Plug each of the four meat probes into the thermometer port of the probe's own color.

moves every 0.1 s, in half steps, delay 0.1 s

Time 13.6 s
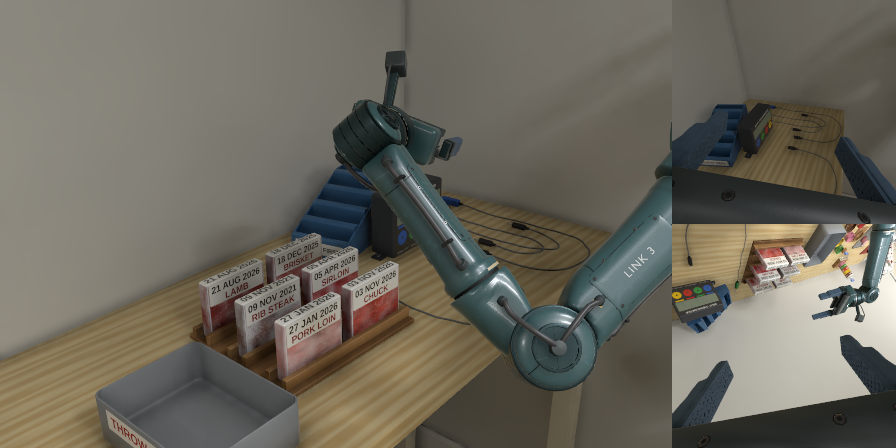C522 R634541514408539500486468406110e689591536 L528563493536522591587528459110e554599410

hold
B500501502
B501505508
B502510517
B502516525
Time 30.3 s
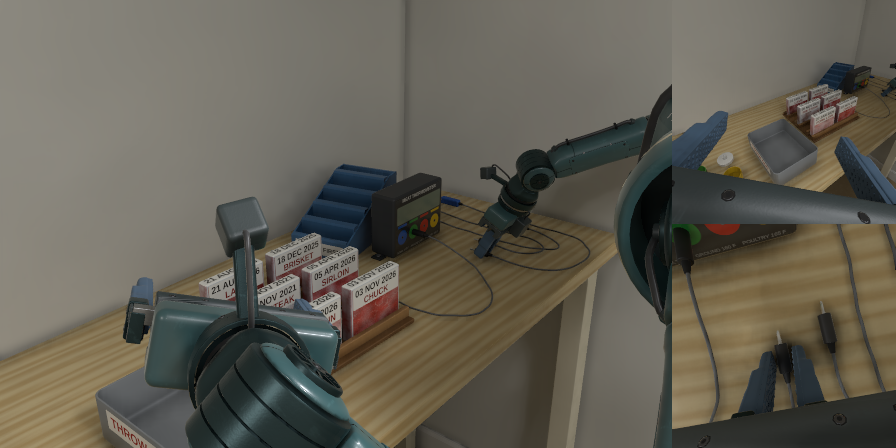C522 R571649574465589530566500575018e659573544 L477563372474522594594528520110e548599321

hold
hold
R497500500
R489474499
R476446496
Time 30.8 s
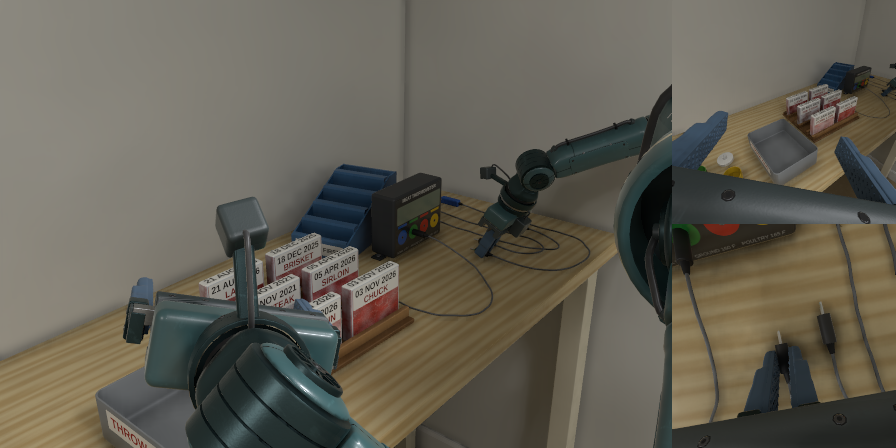C522 R571649574466589530566500575011e659573544 L477563372474522594594528520110e548599321

R459434489
R435440482
R417462478
R408488475e417522504
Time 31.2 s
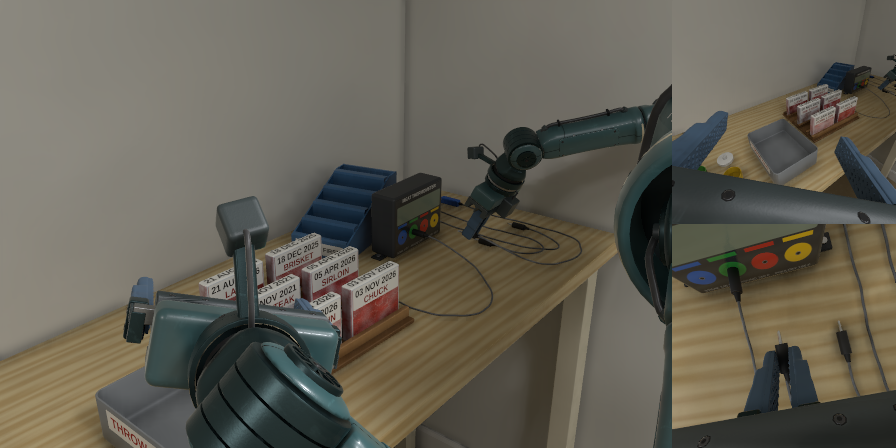C522 R560635571465589530566500575011e649574546 L477563372474522594594528520110e548599321

R408506483
R419518494
R441526505
R464524513
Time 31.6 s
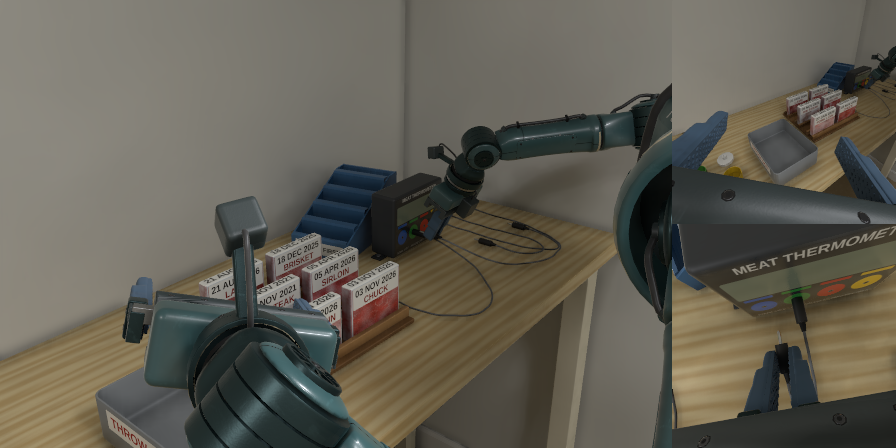C522 R541637568466589530566500575011e632579545 L477563372474522594594528520110e548599321

R485516509
R495506504
hold
hold
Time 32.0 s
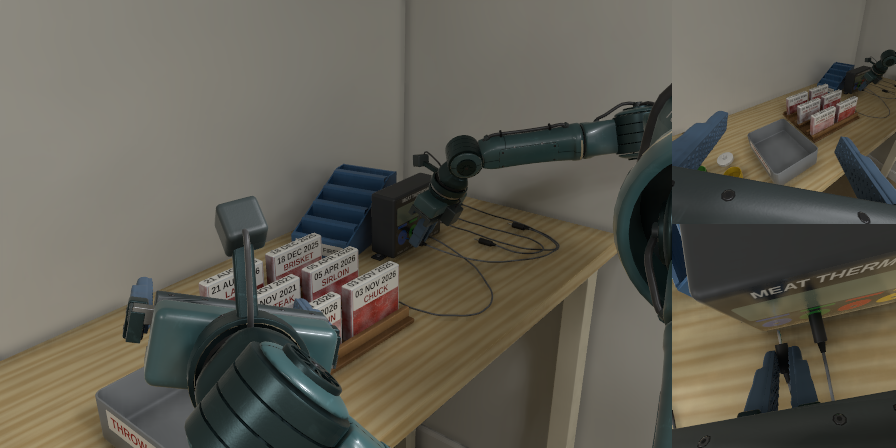C522 R537640570466589530566500575011e630580544 L477563372474522594594528520110e548599321

R498498504500498500500
R495498506
R492498509
R491500507
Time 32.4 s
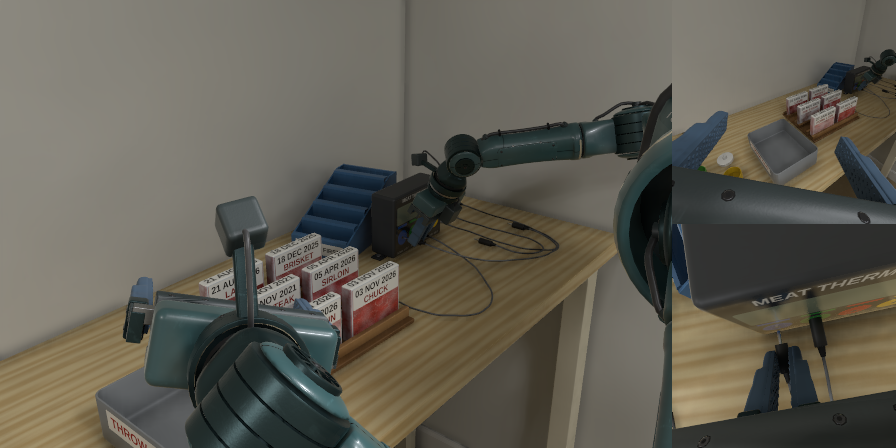C522 R536640571465589530566500575011e629580544 L477563372474522594594528520110e548599321

R489500509
R487498513
R484496515502500503500
R482496516
